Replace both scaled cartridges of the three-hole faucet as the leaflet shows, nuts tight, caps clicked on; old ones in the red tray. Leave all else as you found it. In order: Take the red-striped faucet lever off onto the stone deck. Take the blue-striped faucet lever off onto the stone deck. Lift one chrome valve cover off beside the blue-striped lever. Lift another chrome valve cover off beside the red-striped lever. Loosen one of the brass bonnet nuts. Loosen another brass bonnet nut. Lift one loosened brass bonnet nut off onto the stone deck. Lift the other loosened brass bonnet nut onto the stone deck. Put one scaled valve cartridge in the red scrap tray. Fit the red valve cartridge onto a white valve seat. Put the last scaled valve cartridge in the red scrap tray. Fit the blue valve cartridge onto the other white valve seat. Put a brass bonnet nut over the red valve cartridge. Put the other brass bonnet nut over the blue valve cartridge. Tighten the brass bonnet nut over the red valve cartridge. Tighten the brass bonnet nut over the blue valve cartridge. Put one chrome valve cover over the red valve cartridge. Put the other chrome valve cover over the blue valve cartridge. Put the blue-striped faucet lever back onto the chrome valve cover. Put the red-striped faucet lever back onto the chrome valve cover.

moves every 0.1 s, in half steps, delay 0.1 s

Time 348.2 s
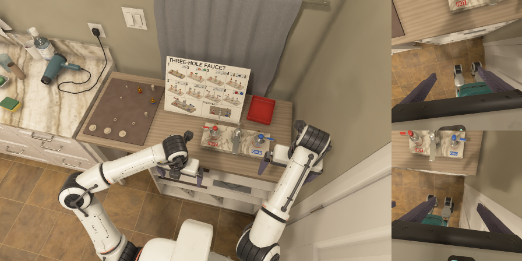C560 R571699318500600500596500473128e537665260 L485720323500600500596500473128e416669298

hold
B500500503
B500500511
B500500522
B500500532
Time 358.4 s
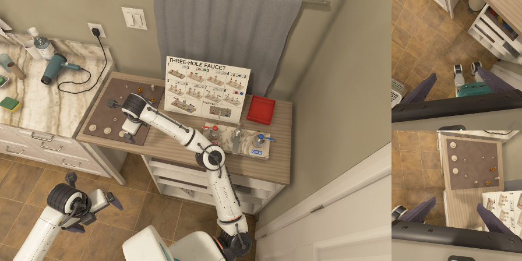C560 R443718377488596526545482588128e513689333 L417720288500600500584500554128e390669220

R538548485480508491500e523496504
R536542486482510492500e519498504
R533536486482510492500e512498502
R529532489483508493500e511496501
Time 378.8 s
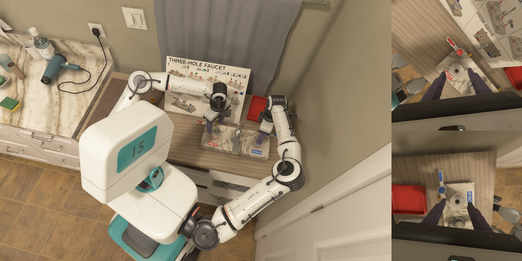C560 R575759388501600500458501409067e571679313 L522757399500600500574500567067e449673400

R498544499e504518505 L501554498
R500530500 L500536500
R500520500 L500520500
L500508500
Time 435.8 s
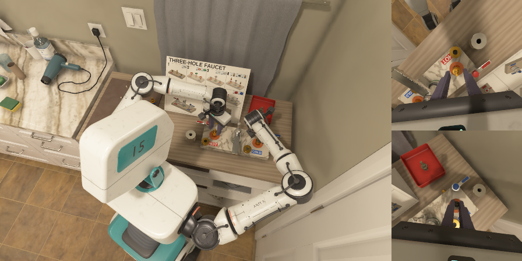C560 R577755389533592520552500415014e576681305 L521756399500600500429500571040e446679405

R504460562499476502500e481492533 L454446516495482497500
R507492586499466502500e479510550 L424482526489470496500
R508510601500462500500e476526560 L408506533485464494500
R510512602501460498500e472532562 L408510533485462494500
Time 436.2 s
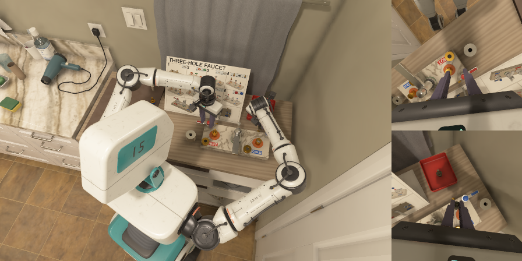C560 R578751407526593526570500429014e571682315 L507750404505600494417508555040e429676411

R508510601503460499500e466536566 L408510533484462496500
R509512599504460497500 L409512536483462497500
R508528587504466497500 L411512540482462499500e401518509
R507544568504474497500 L412510542481462501500e408518501
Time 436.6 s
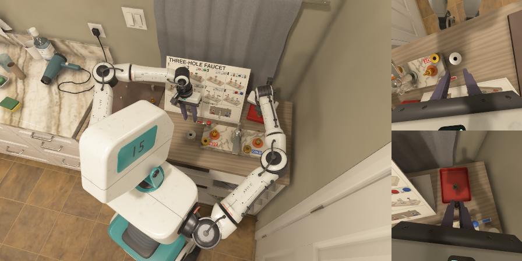C560 R580755427518593533588500452014e562691330 L487752413512598484405516527040e404679416

R505544540504484497500 L415510546481464501500
R501536514 L417512550481464501500
R501522503 L421512554481464501500
L424510558480464503500
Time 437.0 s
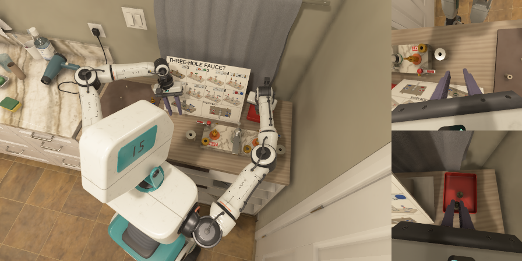C560 R580762433516592535591500458014e559697334 L468754424518595474402518497040e386686414

R501502498 L425510564481464505500
L427510565481464505500
L431510567479466504500e487516499
L433510570478466506500e503512504
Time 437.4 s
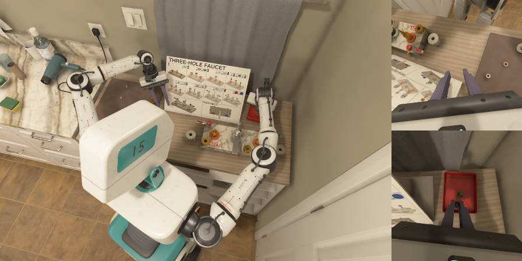C560 R580763432516592535591500458014e559697334 L452756438524590464406512467040e379691413

L439510569480468507500e514512508
L442510562482472508500
L456506546485478506500
L472504530491486504500
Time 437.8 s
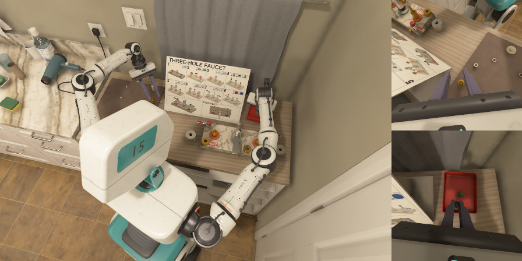C560 R580763432516592535591500458014e559698334 L440758451529586457415502447040e383694415

L487502515496494503500
hold
hold
hold
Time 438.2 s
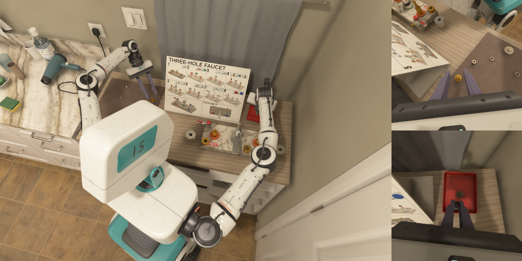C560 R580763432516592535591500458014e559698334 L438758453529585456417500444040e385694416

hold
R500512500 L499514502
R501524498 L497528505
R500534500 L498542503
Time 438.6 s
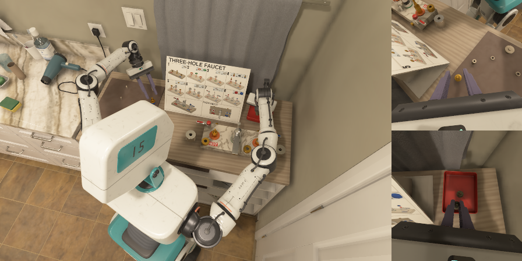C560 R580765432516592535591500458014e559699334 L438762454529585456417500445040e385696416

R500534500 L499546502
R500530500 L500538500
R500522500 L500524500
R500510500 L500512500
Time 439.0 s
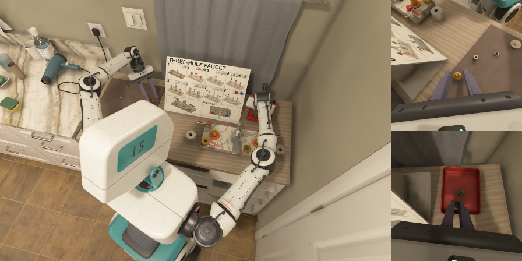C560 R580772432516592535591500458014e559702334 L438770454529585456417500445040e386699417

L500504500
R500500500
hold
R500500500500500500526 L500500500500500500460
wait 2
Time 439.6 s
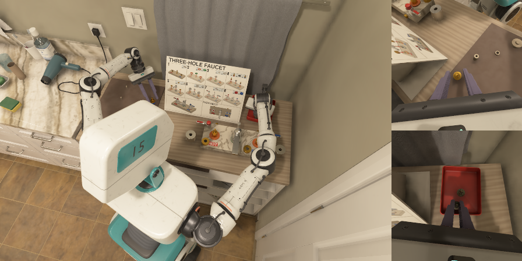C560 R580772432516592535591500458014e559703334 L438770454529585457417500445040e386699417

hold
hold
hold
R500498500 L500496500
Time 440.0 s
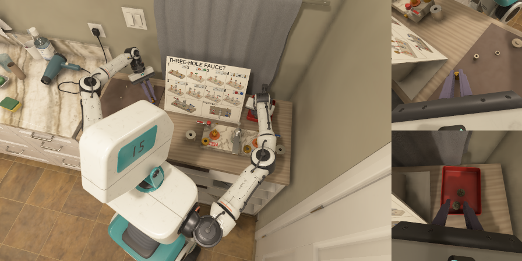C560 R580772432516592535591500458040e559703334 L438770454529585457417500445014e386699417

R500486500 L500482500
R500470500 L500464500
R502444497499496497500e500466496 L504436497
R504426493498486495500e505458491 L511416488500498500500
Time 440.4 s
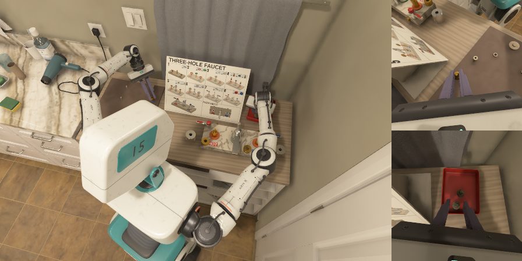C560 R581765432517592535591499459040e559699334 L438762454529585457417500444014e385696416

R513438480492462486500e513466482 L532430463502494501500
R522464469487438479500e522478473 L555458439501490503500
R527480465485428473500 L569478426499486502500e470480483
R529484464485424473500 L574486425500486500500e477480485
